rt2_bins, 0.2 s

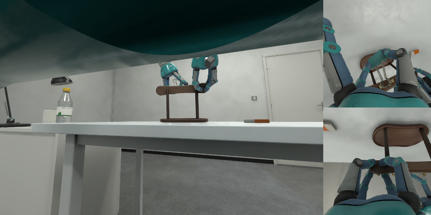R 601 -11 127, 62 3 -78, 51 74 44, 11, tips 0 -12 122, 14 0 118, 0 12 122, -12 0 122. L 701 101 152, 30 -33 -89, 49 -75 44, 30, tips 0 21 122, 98 0 106, 0 -22 122, -93 0 111. Camera 166 24 8, 96 27 11, 27 -96 0

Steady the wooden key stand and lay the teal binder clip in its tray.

0 128 128 128 128 128 128 255 128 128 128 128 128 128 128 128 128 128 128 128 135 137 108 130 136 149 226 128 128 128 128 128 128 128 128 128 128 128 128
